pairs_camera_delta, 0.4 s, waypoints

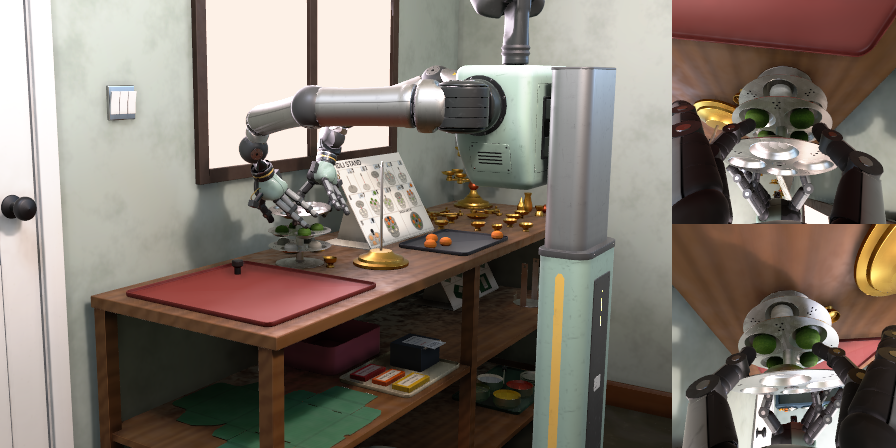R -67 -40 2465, -24 95 -22, 84 9 -54, 65, tips 0 -42 145, 23 102 129, 0 41 147, -23 100 131. L -149 -13 2337, 28 78 55, -82 -9 56, 66, tips 0 42 145, 23 -99 132, 0 -41 147, -23 -102 130. Base. Camera 532, 0 -98 -17

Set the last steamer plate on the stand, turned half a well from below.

R: position x=-4 y=+20 z=+4 rotation rx=+0.0 ry=-2.6 rz=-0.5 grip=-1 thumb thumb_x=+0 thumb_y=+0 thumb_z=+0 index index_x=+0 index_y=+0 index_z=+0 middle middle_x=+0 middle_y=+0 middle_z=+0 ring ring_x=+0 ring_y=+3 ring_z=-3 | L: position x=+3 y=+21 z=+1 rotation rx=-0.1 ry=-2.9 rz=-0.6 grip=-1 thumb thumb_x=+0 thumb_y=-1 thumb_z=+0 index index_x=+0 index_y=-3 index_z=-3 middle middle_x=+0 middle_y=+0 middle_z=+0 ring ring_x=+0 ring_y=+0 ring_z=+0 | base forward=+0 left=+0 turn_left=+0.0
